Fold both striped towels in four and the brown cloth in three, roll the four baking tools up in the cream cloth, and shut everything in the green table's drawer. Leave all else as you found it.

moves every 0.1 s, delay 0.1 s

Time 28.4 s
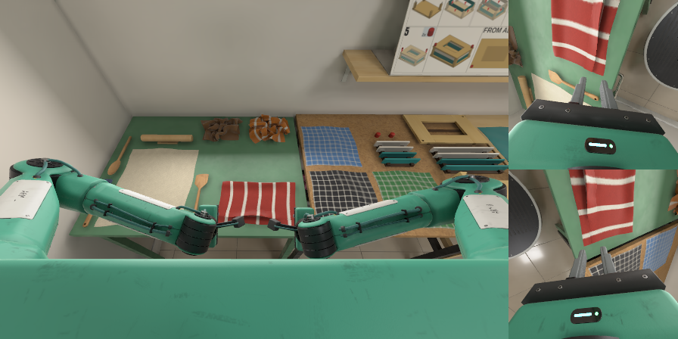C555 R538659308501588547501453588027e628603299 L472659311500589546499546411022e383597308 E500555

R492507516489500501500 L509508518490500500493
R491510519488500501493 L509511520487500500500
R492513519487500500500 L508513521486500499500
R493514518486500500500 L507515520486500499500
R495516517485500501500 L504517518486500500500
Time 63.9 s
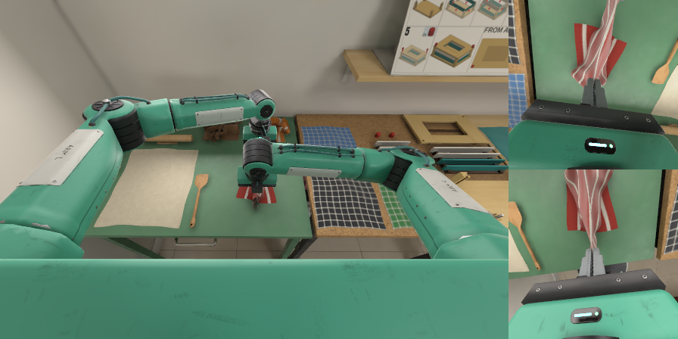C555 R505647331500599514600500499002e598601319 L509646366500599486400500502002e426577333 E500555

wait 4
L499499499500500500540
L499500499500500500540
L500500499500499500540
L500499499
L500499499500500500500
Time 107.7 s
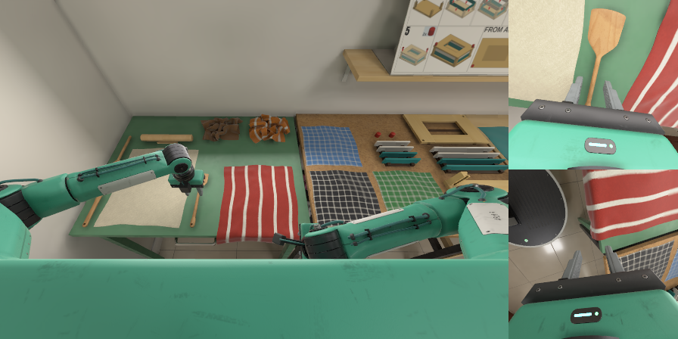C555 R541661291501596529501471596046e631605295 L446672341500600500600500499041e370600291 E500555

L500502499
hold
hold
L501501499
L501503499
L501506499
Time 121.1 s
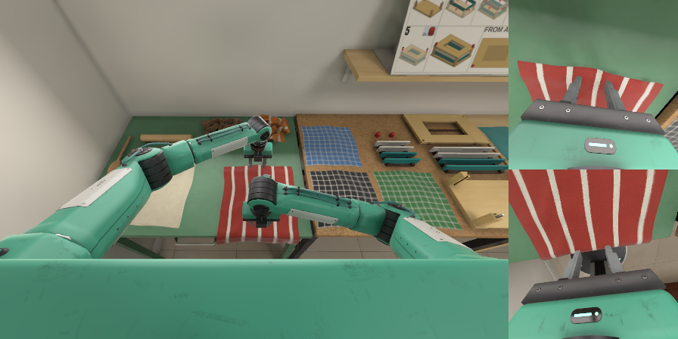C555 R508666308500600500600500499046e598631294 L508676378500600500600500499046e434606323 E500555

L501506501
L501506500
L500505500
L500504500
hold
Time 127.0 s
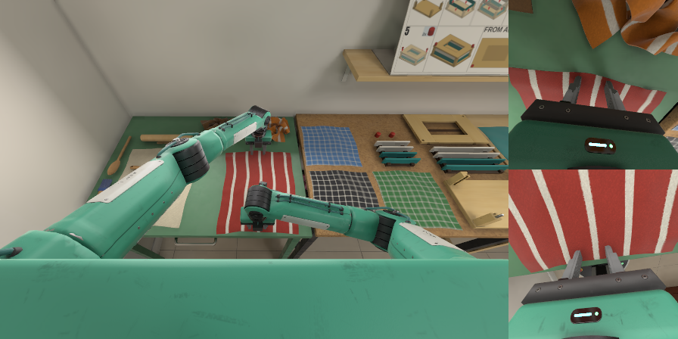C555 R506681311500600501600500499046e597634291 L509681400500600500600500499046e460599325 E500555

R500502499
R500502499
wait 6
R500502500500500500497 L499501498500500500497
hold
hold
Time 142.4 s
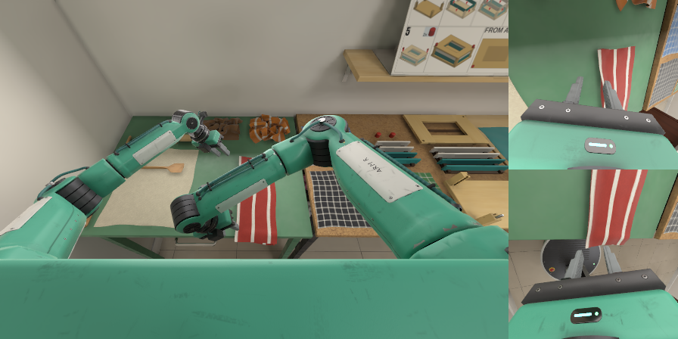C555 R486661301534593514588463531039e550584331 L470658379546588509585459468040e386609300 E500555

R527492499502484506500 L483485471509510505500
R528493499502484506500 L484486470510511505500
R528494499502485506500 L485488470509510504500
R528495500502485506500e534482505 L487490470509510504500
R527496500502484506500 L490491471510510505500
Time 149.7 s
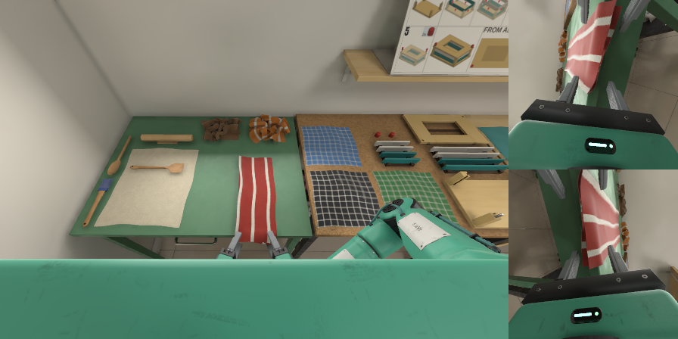C555 R517683302470533590500406535055e606626296 L491682302532533589500594465056e384637249 E500555

hold
R500499499
hold
R500498499501500500497 L499499499501500501497
R500497498e504501496 L499498498
R500496497500500500497e507502492 L500496497500500500497
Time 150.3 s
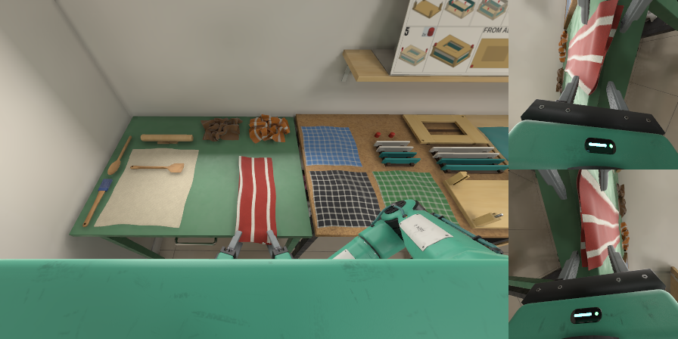C555 R517683302470532590500406534052e607627294 L491682303531532589499594466053e385637249 E500555

R500495497e508502491 L500495497
R500495496500500500497e508503491 L500496497500500500497
R500495496e507503491 L500496497
R500496497500500500497e506502493 L500496498500500500497
Re503501496
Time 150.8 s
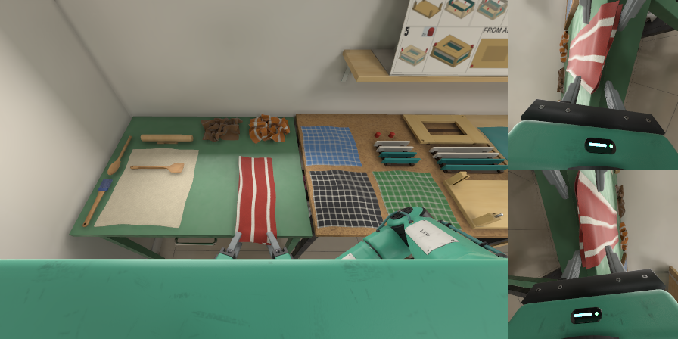C555 R517681301470533590500406534044e610628290 L490680302532533589499594466044e384637249 E500555

R500499499501499500497 L500499499500500500497
hold
R500499499500500500497 L500499499500500500497
hold
R500499499500500500497 L500499499500500500497
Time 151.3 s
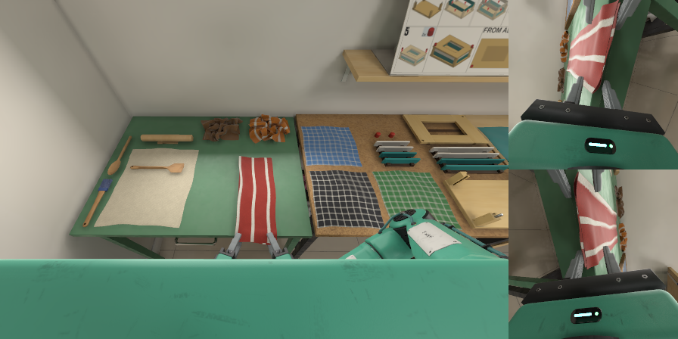C555 R517680301470532590500406534038e611628289 L490680301531533589499594465038e384637249 E500555

hold
R500500499500500500497 L500500500500500500497
hold
R500499499500500500497 L500499499501500500497
hold
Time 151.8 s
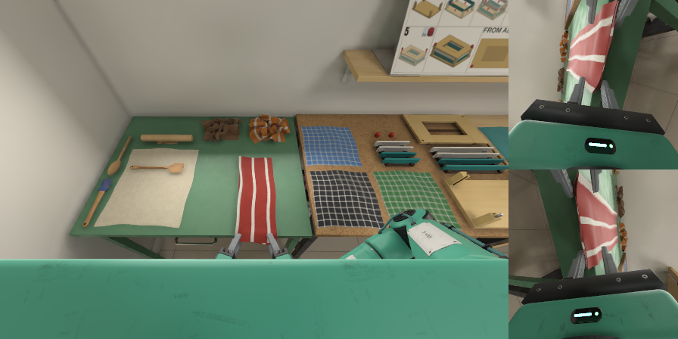C555 R516680301470533590500406534029e611629289 L490680302531533589499594465029e384637249 E500555

R500499500500500500497 L501499499500500500497
hold
R500500499500500500497 L500500500500500500497
hold
R500499499500500500497 L500499499500500500497
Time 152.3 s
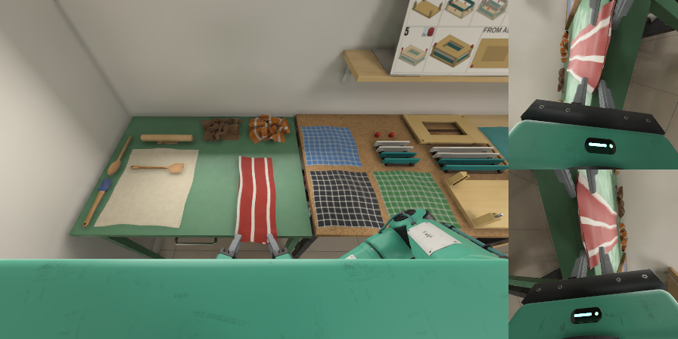C555 R516680301470533590500406534023e611628289 L490680302531533589499594466023e384637249 E500555

hold
R500499500501500500497 L500499499500500500497
R500500499
R500500499500500500497 L500500499500500500497
hold
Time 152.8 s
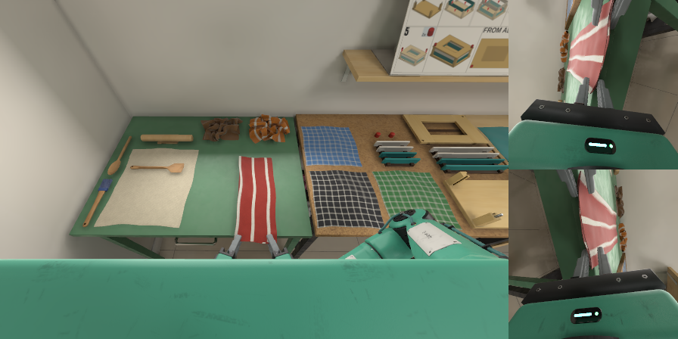C555 R516680301470532590500406534017e611629289 L490680302531533589499594466017e384637249 E500555

R501499499500500500497 L500499499500500500497
hold
R500499499500500500497 L500499499500500500497
hold
R500499500500500500497 L500500499500500500497
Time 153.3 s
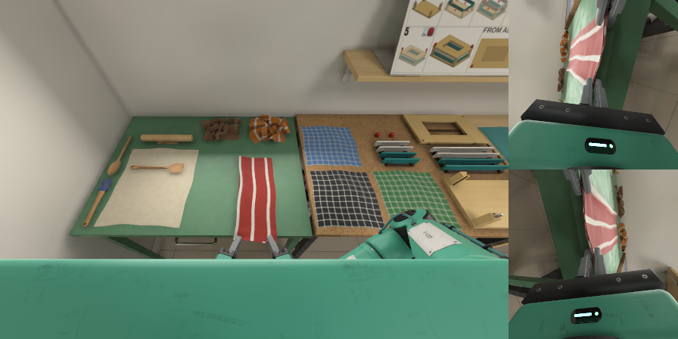C555 R517680301470533590500406534006e611629289 L490680301531533589499594465005e384637249 E500555

hold
R500500499
hold
R500499499500500501497
L501499500501500500504
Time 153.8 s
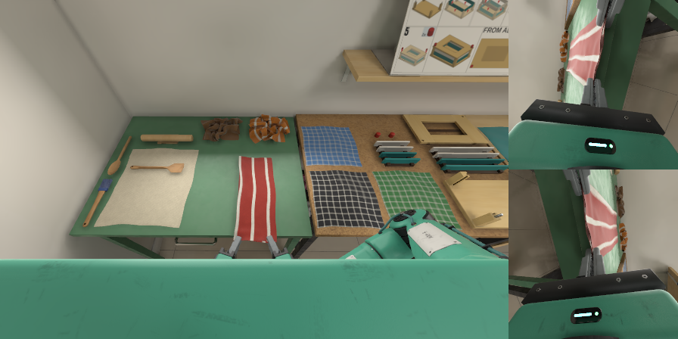C555 R516680301470533590500406534002e611629289 L490680301531533589500594465003e384637249 E500555

hold
R500500499500500500504 L500499499
hold
hold
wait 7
R499495500499500500500 L500496501498500500500
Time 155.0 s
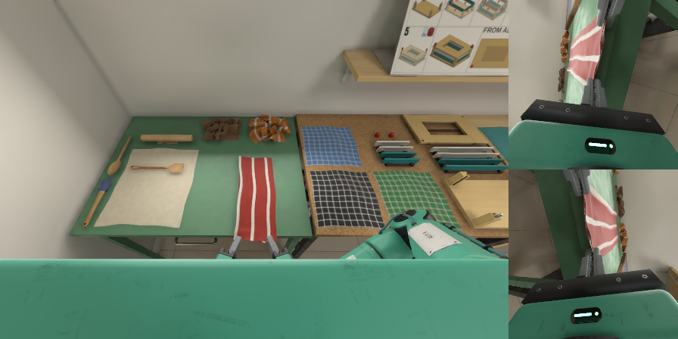C555 R516680301470533590501406534003e611629289 L490680301532532589500594466003e384637249 E500555

R500491502497500499500e508497497 L501491503496500500500
R500486504494500499500e515495494 L501486505493501500500
R501482506491500500500 L501483507491501500500
R501478510489500501500 L501479511489500500500
R501476515488500500500 L500476514487499500500
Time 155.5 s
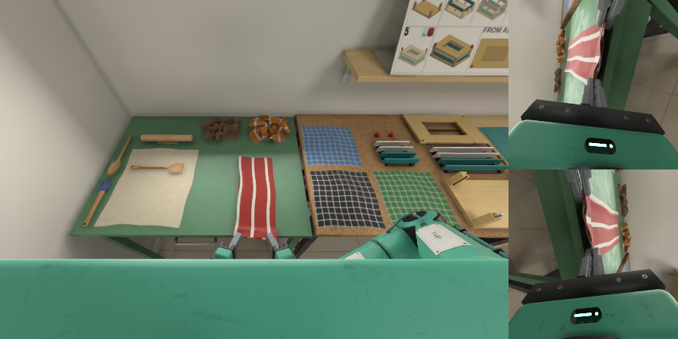C555 R516675303470541586500409542003e615626288 L491675304532541585499590457003e382635251 E500555

R500475517487500500500 L500476516487500500500e497492524
R500477518487500500500 L500477517487500500500
R500478518487500500500 L501477519487500500500
R500478520486500500500e507473519 L501478520486500500500
R500480520486500500500e506471521 L500480521486500500500
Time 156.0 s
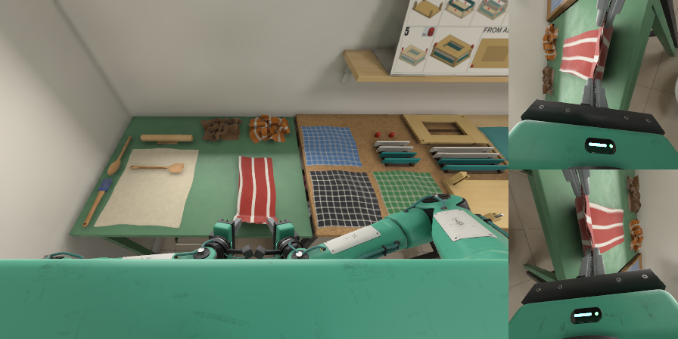C555 R517662313470562573500424565003e622612297 L491661314532562572500576435003e381630266 E500555

R500481521486500500500 L500481521486500500500
R500482522486500501500 L500482522486500500500
R500482523485500501500 L500482523485500501500
R501484523485500500500 L500484523485500501500
R501484524485500500500 L501485523485500500500
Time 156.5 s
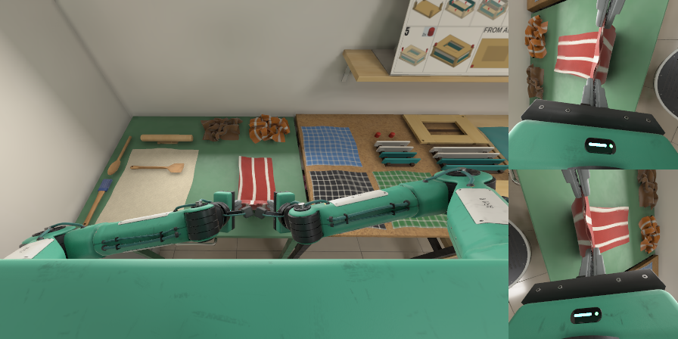C555 R517652325469578554500443582003e625597306 L491652326532579553499556417003e384624283 E500555

R500487521487500500500 L501487521487500500500
R500489518489500500500 L500489518489500500500
R500492513492500500500 L499492513492500500500
R500495508495500500500 L500495509495500500500
R500497504497500500500 L501497504497500500500
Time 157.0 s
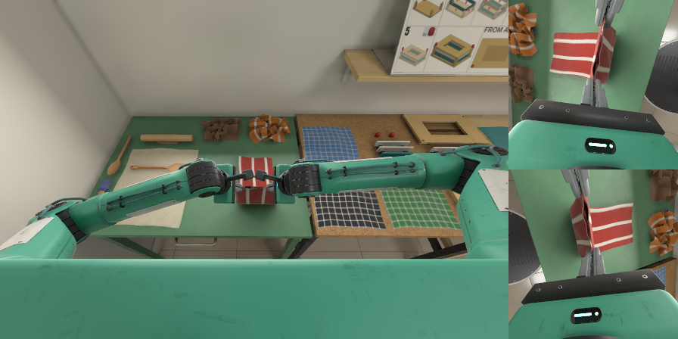C555 R517647334470587538500460592003e626588310 L491647335531587537499540408003e386619291 E500555

hold
L500499499
hold
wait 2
B501500500
B509500500
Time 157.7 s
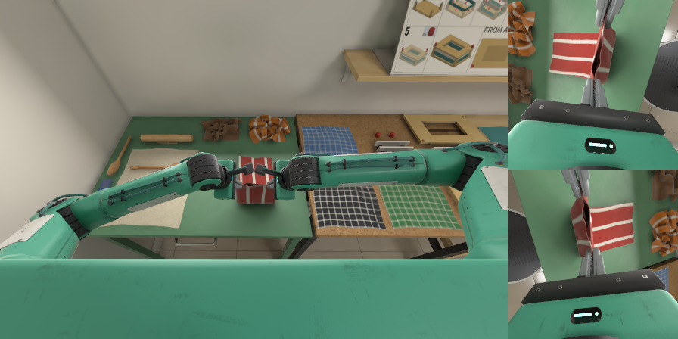C555 R517647335470588536500462593003e626587310 L491646336531588535499537407003e387618292 E500555

B521500500
B533500500
B538500500
B535500500
B524500500
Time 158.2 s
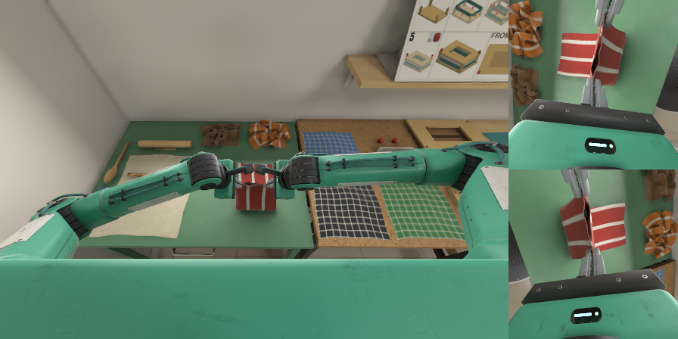C555 R517647336470588536500463593003e626587312 L491646336531588535499537407003e387618294 E500555

hold
hold
hold
hold
hold
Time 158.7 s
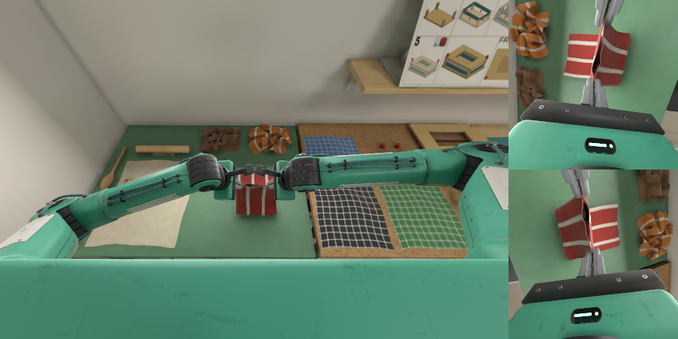C555 R517646335470588537500462592003e626587311 L491646336531588535499538407003e386619293 E500555

hold
hold
hold
hold
hold
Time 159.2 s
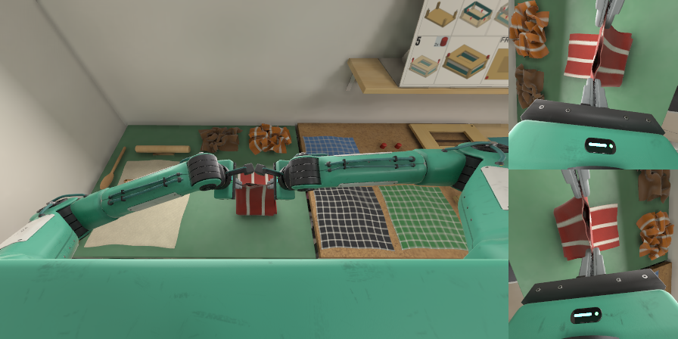C555 R517646335470588536500462593003e626587311 L491646336531588535499537407003e387618293 E500555

hold
hold
R500500502498500500500 L500500502498500500500
R500502505495500500500 L500502505495500500500
R500505509492500500500 L500504510493500500500
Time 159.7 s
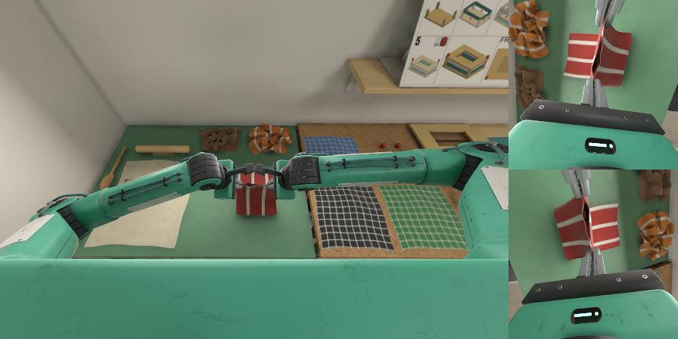C555 R517647336470589534500464593003e626586311 L491646337531589533499535406003e387618294 E500555

R501507513490500500500 L500507514491500500500
R501509516488500500500 L500509517488500500500
R501511518486500501500 L500511518486500500500
R501511519485501501500 L500511519485500500500
R501512519485501500500 L500512519485499500500
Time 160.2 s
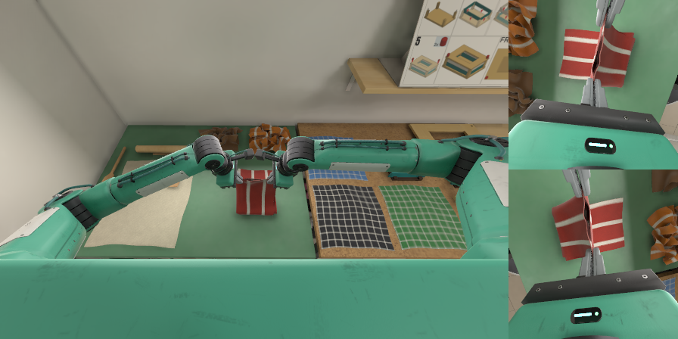C555 R517651343469594517500482598003e624585313 L491651344531594516499518402003e391617298 E500555

R501513518485500500500 L501513519485499500500
R501513517485500500500 L500513518485500500500
R501514517485500500500 L500514517486500501500
R500514517485500500500 L500514517486500501500
R500515516486501500500 L500515516486500500500
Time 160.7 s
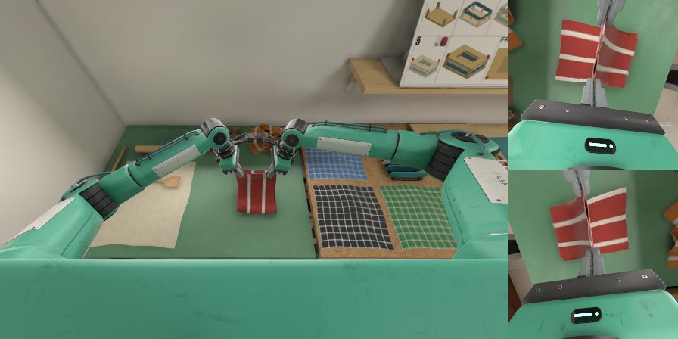C555 R518659353469595490501511599003e616587317 L491658355531595490499489401003e400616305 E500555

R500516515486501500500 L500516516486500500500
R500517515486500500500 L500516515486500500500
R500516515486500500500e467509511 L500516515486500500500
R500518514486500500500 L499517515486500501500
R500517514487500500500 L499516514487500501500
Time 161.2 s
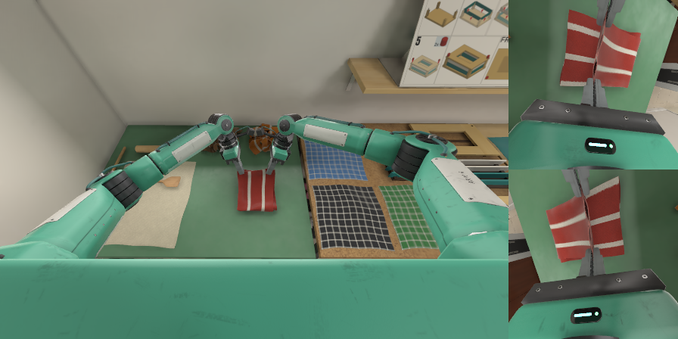C555 R517669363469587462501540592003e598594323 L492668364531587462499460408003e417615314 E500555

R500515511489500500500 L500515511489500500500
R501512509491500500500 L500513509491499500500
R501510506493500500500 L500510506493500501500
R500507503495500499500 L500506503495500501500
R500503501497500499500 L500502501
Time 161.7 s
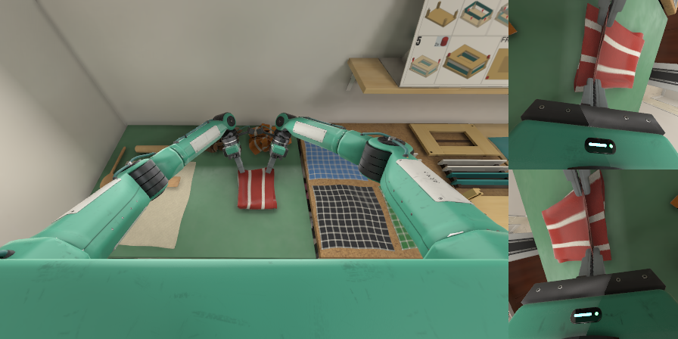C555 R518676368468579448501555583003e585598324 L492675370531579447499445417003e430612318 E500555

hold
hold
hold
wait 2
L499499498
hold
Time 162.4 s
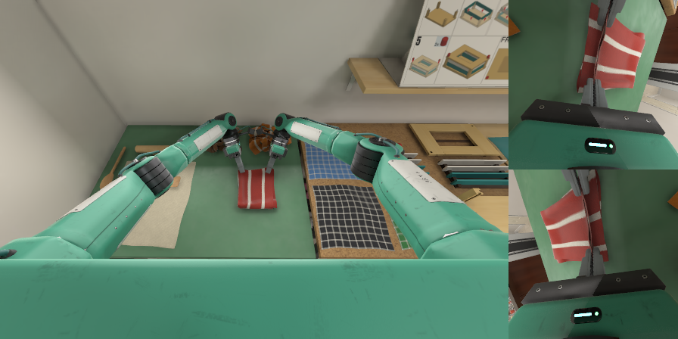C555 R518677369469578446501558582003e581599325 L492676370530578446500443418003e433611319 E500555

hold
hold
R500499499500500500525 L500499498500500500525
hold
hold
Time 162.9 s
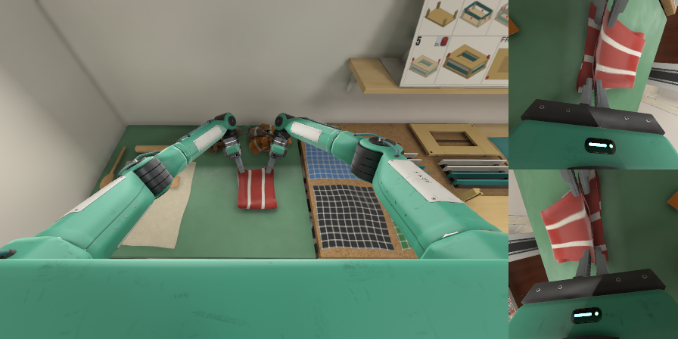C555 R518677369469578446501558582021e581599325 L492676370530578446499443418017e433611319 E500555

R500498498
R500498499 L500498500
R500498503 L500498503
R500498507 L500497507
R500497510 L500497510
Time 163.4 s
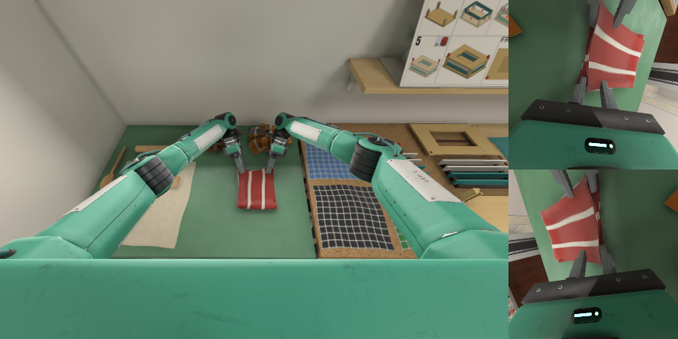C555 R518676370469578445501558582028e580599325 L492676371530578445499443418028e434611319 E500555

R500495512 L500495512
R500493514 L500493514
R500490512503499499500 L499489513503500501500
R500486507507499498500 L500486507507501502500
R501483502511499497500 L499483502510502503500
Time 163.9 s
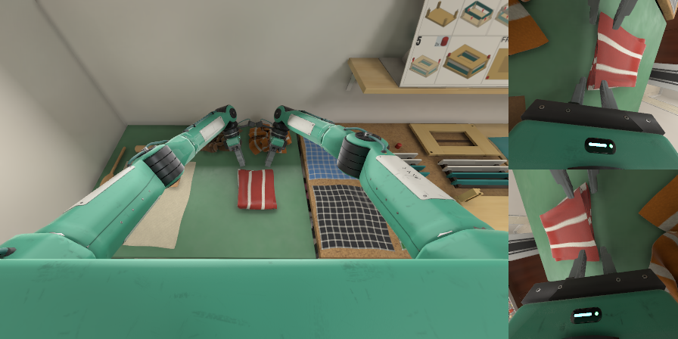C555 R517673377469579447501556583028e572597327 L492673378530580447500445417028e441605323 E500555

R501481499513499497500e532485503 L499481499512502503500
R501481498513498497500e528483502 L500481498512502503500
R500480499512498497500e521483502 L500482498512501503500
R499482499511499497500 L500483499511501502500
R500484499509499497500 L500485499509501502500e486495501
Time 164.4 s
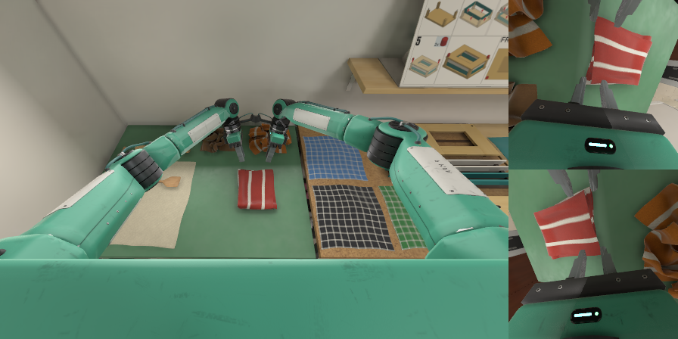C555 R518663378476592468501534594028e590587328 L492663379523592467499466406028e424606321 E500555

R500487499507499498500 L500487498507501502500
R500490499505499499500 L500490498505501501500
R500494499 L500494499
R500496499501500500500 L500496499501500500500
L500498499
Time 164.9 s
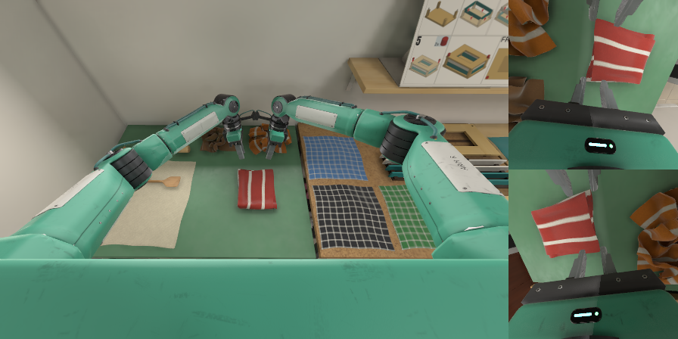C555 R518659378479594475501526597028e594583328 L492658379521594474499474404028e420605321 E500555

R500499499
hold
L501499497500500500540
L502500492501501501540
L504501487503501502540
L506502482504501503525
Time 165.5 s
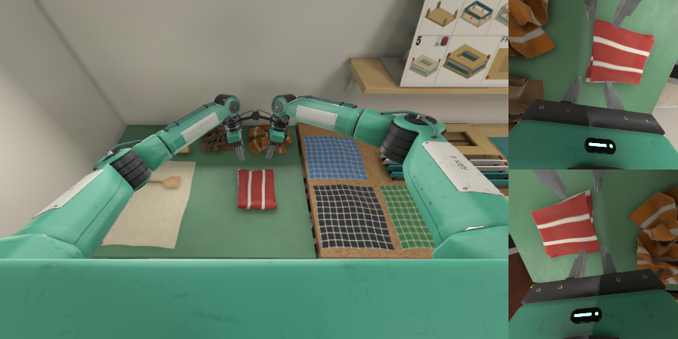C555 R518659378479594475501526597028e594583328 L492659377520595475499475403066e419606320 E500555

L507505477505500505500
L507508473507501506500
L508511471507501506500
L507514471507501506500
L505516473508501506500
